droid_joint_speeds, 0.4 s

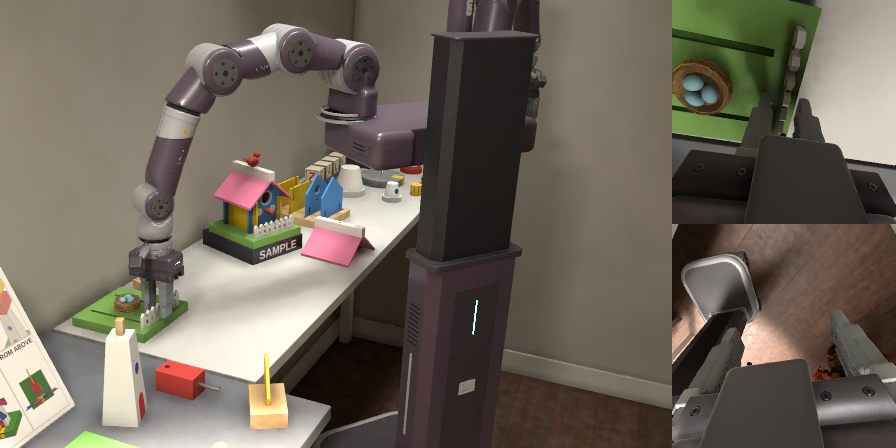R joints 62 13 21 126 0 19 -62, 191 -435 295, 1 -1 -100, 0 -100 1, 94. L joints 95 75 13 70 0 21 -147, 19 630 40, 0 0 -100, -78 -63 0, 26. Torso joints 850. Base. Camera -1333 1049 734, 80 -49 -34, -51 -86 4

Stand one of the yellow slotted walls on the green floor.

[0.00, 0.00, 0.00, 0.00, 0.00, 0.00, 0.00, 0.00, -0.02, -0.33, 0.08, 0.29, 0.00, -0.04, 0.00, 0.72, 0.000, 0.000, 0.000, 0.000]
